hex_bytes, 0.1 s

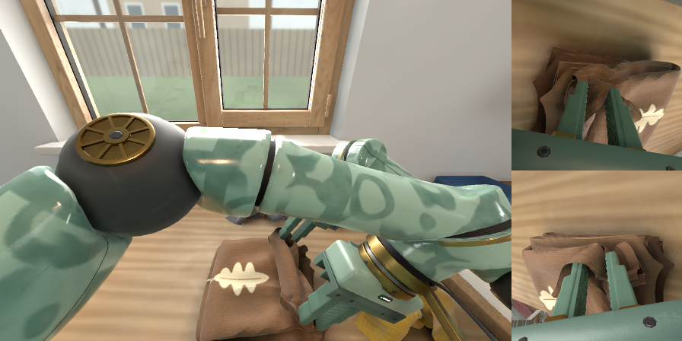R 76 297 281, -52 85 -1, 85 52 2, 20. L 86 298 131, -52 85 0, -85 -52 1, 20. Base. Head 0 26. Camera 1160, 0 44 90, 100 0 0

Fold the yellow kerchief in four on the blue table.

8028277DF7C07FE800D0D7FF7E37E383A800800D1B800800800800800
